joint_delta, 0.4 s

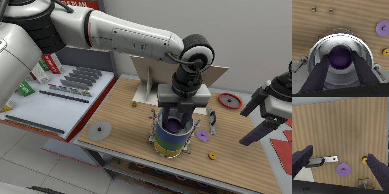R joints 111 54 -115 102 -79 81 -28, 460 -290 141, -1 0 -100, -95 30 1, 128. L joints 108 8 -102 96 -73 79 96, 395 -27 164, 0 0 -100, 21 -98 0, 53. Torso joints 359. Base. Head 13 45. Camera 149 18 531, 69 15 -71, 22 -98 0

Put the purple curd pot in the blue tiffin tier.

R500500500501500500501465 L497501500497503501496515 B500500500
